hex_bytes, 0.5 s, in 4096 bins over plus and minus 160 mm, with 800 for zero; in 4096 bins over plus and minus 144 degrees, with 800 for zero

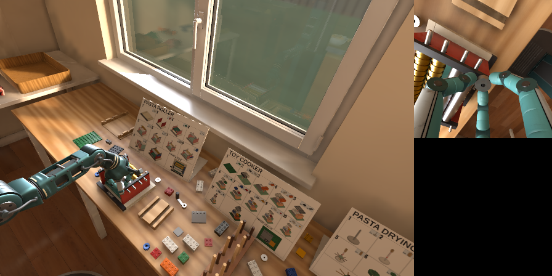R -277 787 579, 0 100 0, -64 0 -77, 24, tips 0 -20 152, 18 10 153, -17 10 153. Base. Camera 918, 6 64 76, 99 -10 0

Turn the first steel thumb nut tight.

7FD803807800803A16F658008817C97527AB7B58A47A27B3800800800
